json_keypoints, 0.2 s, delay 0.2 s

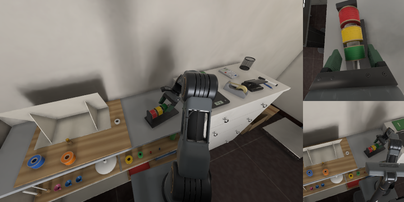R 485 -96 95, -18 62 -76, 96 28 0, 71. Base. Camera 18 142 658, 67 -21 -71, -30 -95 0
{"arm": {"points": [506.8, -170.4, 186.2, 441.5, -108.6, 94.7, 528.6, -83.5, 94.3]}, "base": [0.0, 0.0, 0.000]}

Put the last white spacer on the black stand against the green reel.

{"arm": {"points": [502.8, -147.7, 228.8, 440.9, -96.1, 129.0, 526.9, -67.4, 131.7]}}
